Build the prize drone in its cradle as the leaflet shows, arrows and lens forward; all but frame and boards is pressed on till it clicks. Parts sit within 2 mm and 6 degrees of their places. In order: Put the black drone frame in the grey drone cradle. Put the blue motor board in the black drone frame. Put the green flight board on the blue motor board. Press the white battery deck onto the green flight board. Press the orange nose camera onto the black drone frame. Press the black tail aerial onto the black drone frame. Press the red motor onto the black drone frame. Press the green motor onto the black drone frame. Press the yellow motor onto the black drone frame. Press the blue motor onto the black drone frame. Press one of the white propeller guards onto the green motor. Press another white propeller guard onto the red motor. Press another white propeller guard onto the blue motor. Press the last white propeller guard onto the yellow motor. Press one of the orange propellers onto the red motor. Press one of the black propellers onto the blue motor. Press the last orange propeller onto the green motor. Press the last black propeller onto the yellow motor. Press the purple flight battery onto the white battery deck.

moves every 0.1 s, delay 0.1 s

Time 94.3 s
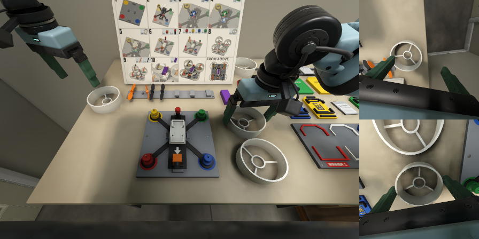C552 R550576308500600500400500492101e619532276 L430558332500600500406500535110e381517273 E500552

R500500500500500500490
R500499500500500500490
R500492500500500500490e500492499
R499483501500501500500
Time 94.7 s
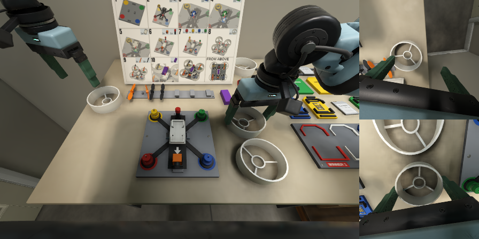C552 R550575308500600499400500492099e619530276 L430558332500600500406500535110e381517273 E500552

R493475501500504500500
R485472502500508500500
R470477505500511500500
R458484508500513500500
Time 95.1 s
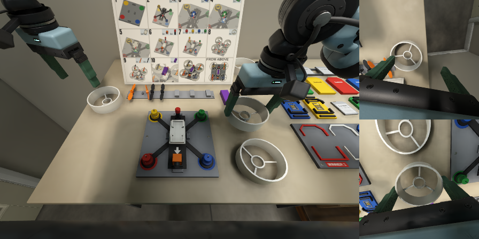C552 R545565309500600500400500501099e612524281 L430558332500600500406500535110e381517273 E500552

R452492508500513500500e459486522
R453498508500513500500
R459505507500511500500
R468510506500509500500
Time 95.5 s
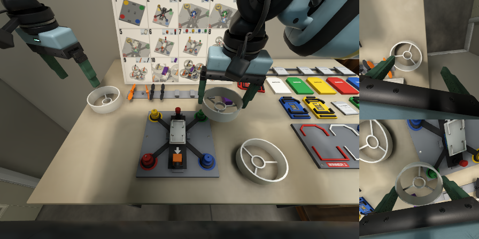C552 R525562313501600500402501520099e595520290 L430558332500600500406500535110e381517273 E500552

R483516503
R495518501501502501500
R500512500
R500505500
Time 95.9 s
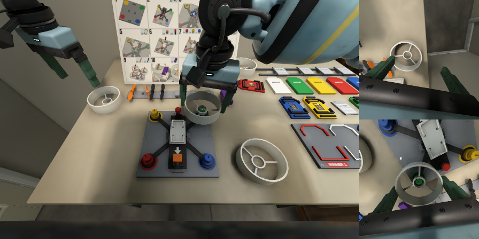C552 R518568314500600500404500527099e591523291 L430558332500600500406500535110e381517273 E500552

R500502499
R501502500
R501501500
hold
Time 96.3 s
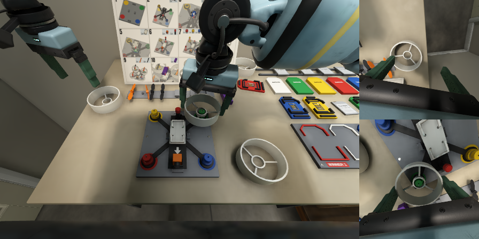C552 R518570314500600500404500527099e592524292 L430558332500600500406500535110e381517273 E500552

hold
R500500500
R500501500
R500504500
R500507500
R501507500
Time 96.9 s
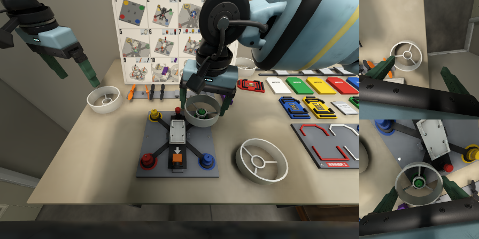C552 R518571314500600500404500527099e592525292 L430558332500600500406500535110e381517273 E500552

R500506500
R500504500
hold
hold
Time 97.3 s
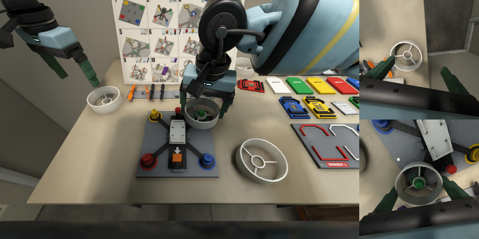C552 R519573314500600500404500527099e592525292 L430558332500600500406500535110e381517273 E500552

R500506500
R500510500
R500510500
R500509500
R500503500
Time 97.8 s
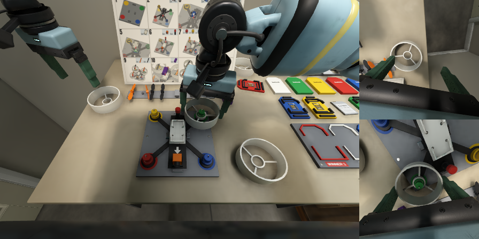C552 R519573315500600501404500527099e592526292 L430558332500600500406500535110e381517273 E500552

R500498500
R500497500
hold
hold
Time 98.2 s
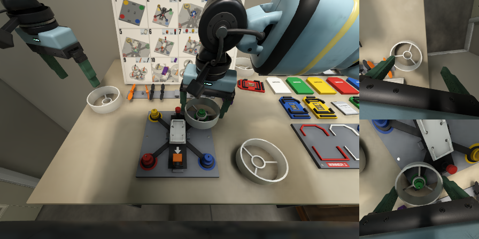C552 R519572314501600501404500527099e592525292 L430558332500600500406500535110e381517273 E500552

hold
hold
R500501500499500500511
hold
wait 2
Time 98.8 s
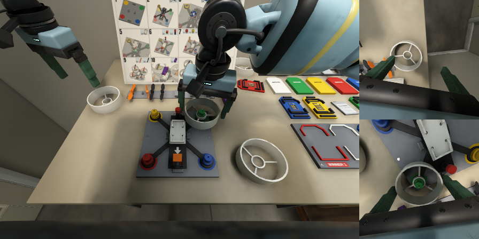C552 R519573314501600500404501527110e592525292 L430558332500600500406500535110e381517273 E500552

R500498500 L502501500500502500500
R500486500e499489498 L510505500500511500500
R502474499 L518509500500521500500
R514476494500504500500 L521512500500525500500
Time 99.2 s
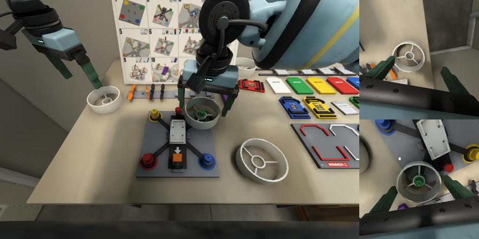C552 R519566314500600500404501527110e592521291 L434560332500600500413500550110e383518275 E500552

R529486489500508500500 L520514500500525500500
R540492485500510500500 L513517500500518500500
R545494482500512500500 L506518500500509500500
R546495481500513500500e542498473 L501512500500504500500
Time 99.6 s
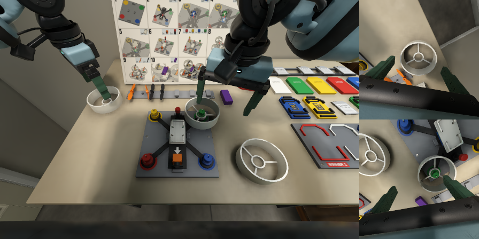C552 R535562308500600500409500541110e607521283 L439567332500600500430500571110e385521278 E500552

R546495481500512500500 L500504500
R546495481499512500500 L500501500
R547496482499512499500
R546496482499512499500
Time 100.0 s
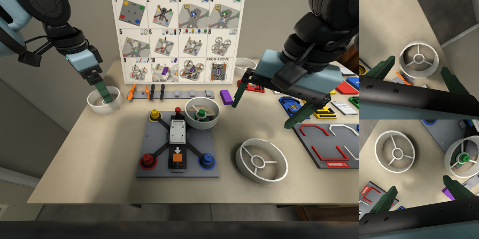C552 R555560299500600500418500557110e624522269 L440568332500600500431500572110e385522278 E500552

R545496482499512499500e532504461
R541496484500511500500
R534496486500509500500
R520498492500505499500
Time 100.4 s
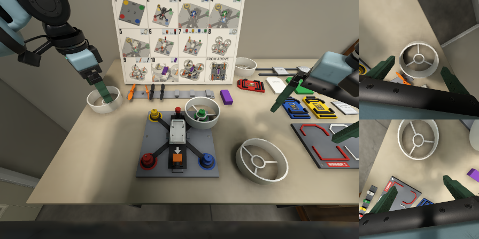C552 R573558292500600500429500570110e636525253 L440568332500600500431500572110e385522278 E500552

hold
hold
hold
L501508500500499501500
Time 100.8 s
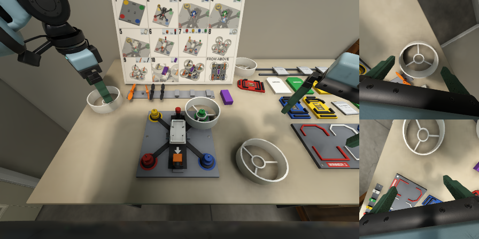C552 R575558291501600500430500571110e637525252 L440568332500600500431500572110e385522278 E500552

L501516500
L501518501
L500514501e499503500
L500509500
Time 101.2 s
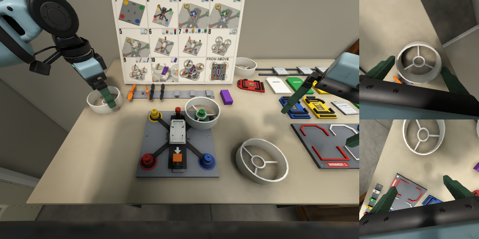C552 R575558291501600500430500571110e637525252 L440575332500600500430500572110e385524279 E500552

L500504499
hold
hold
L500500501500500500460
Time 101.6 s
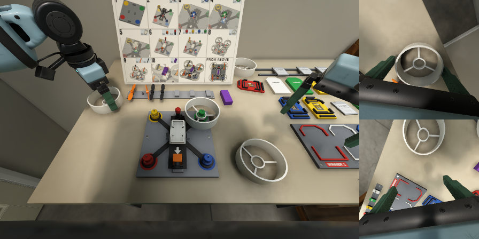C552 R575558291501600500430500571110e637525252 L440577332500600500430500572110e384525279 E500552

L500500501500500500460
L500500500500500500460
L500500500500500500490
L500498500500500500490
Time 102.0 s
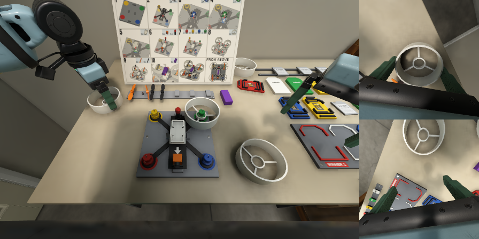C552 R575558291501600500430500571110e637525252 L440577332500600500430500572100e385525279 E500552

L500492500500500500490
L501484498
L507478491
L514477483
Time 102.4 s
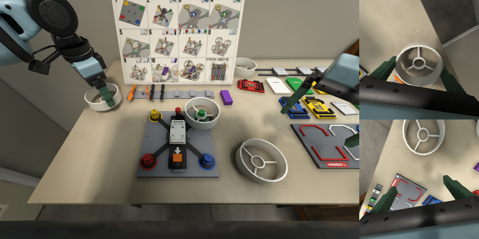C552 R575558291501600500430500571110e637525252 L441570331500600500430500572100e385522278 E500552

L523482473
L529489465e502489498
L531493463e505488500
L532496462e507489502
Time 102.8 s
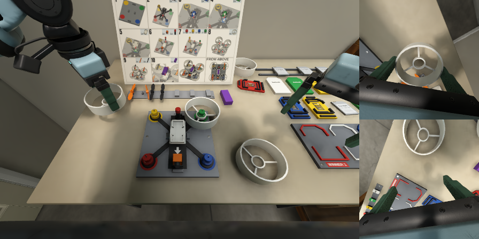C552 R575558291501600500430500571110e637525252 L452564317499600500430499571100e386517278 E500552

L533497461
R500500500 L532497461
L532496462500500499500
L532496461
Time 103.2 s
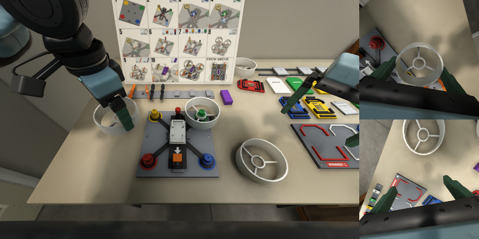C552 R575558291501600500430500571110e637525252 L467563299500600501430499571100e392513280 E500552

L532497461e522485508
L532499463
L528503467
L522509474
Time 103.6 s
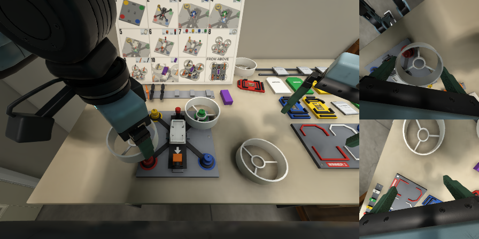C552 R575558291501600500430500571110e637525252 L480563283500600501430499571100e402507284 E500552

L512515486
L503518496
L500513500
L500506501
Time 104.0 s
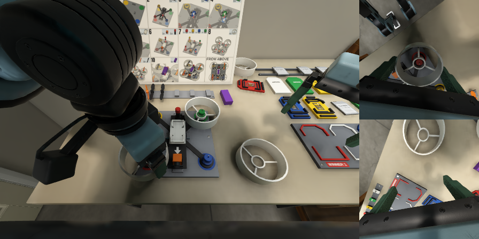C552 R575558291501600500430500571110e637525252 L483569279500600500430500571100e406509287 E500552

hold
L500501500
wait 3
L500501500
L500502500
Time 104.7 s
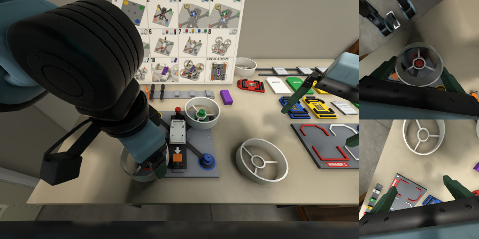C552 R575558291501600500430500571110e637525252 L483570279500600500430500571100e406510287 E500552

L500505500
L499507500
L499507500
L500506500e500499500
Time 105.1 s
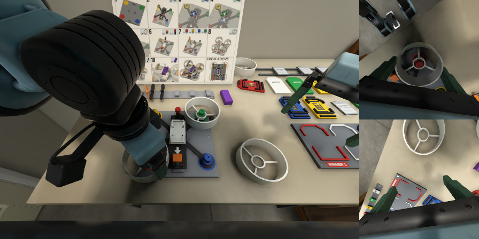C552 R575558291501600500430500571110e637525252 L483572279500600500430500571100e406511288 E500552

L500504500
hold
hold
L500506500
L500510500
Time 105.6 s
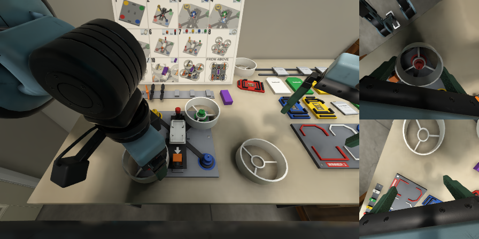C552 R575558291501600500430500571110e637525252 L483573279500600500430500572100e406511288 E500552

L500510500
hold
L500503500
L500498500
L500497500
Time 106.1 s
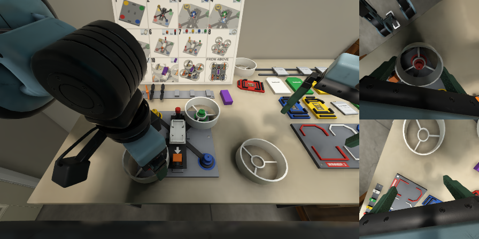C552 R575558291501600500430500571110e637525252 L483573279500600500430500571100e406511288 E500552

hold
hold
hold
L501500500
L501502500500499499510
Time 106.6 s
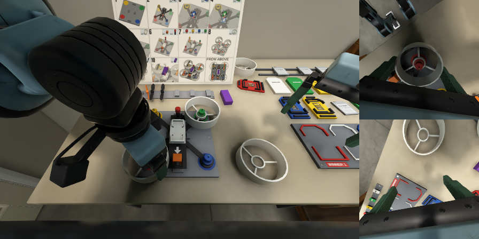C552 R575558291501600500430500571110e637525252 L483573279500600500430500571100e406511288 E500552

hold
hold
L500500500
R498501499500501500500 L500498500
R487502493499504500500 L500485500
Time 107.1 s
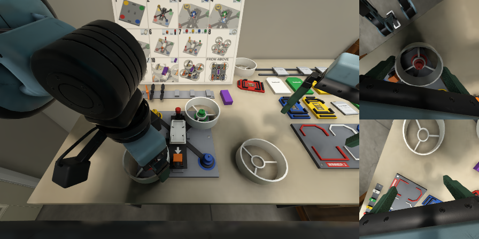C552 R575558291501600500430500571110e637525252 L483573279500600500429501571110e406511288 E500552

R474504487499508500500 L498473502
R465506483500510500500 L488477511500495500500
R461508481500511500500 L477486522500490500490
R461510481500512501500e481488523 L468493531500487501500e471502484
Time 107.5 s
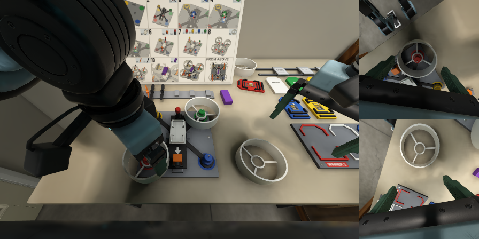C552 R562560285501600500439501579110e631522260 L479564283501600500426501567107e400509284 E500552

R465512482499511501500e480489521 L463495536500485501487
R478515488499507501500e486497515 L463495536500485500500
R490517495500503500500e495505509 L463496536500485500486
R498512499500501500500e499504503 L463496536501485500500
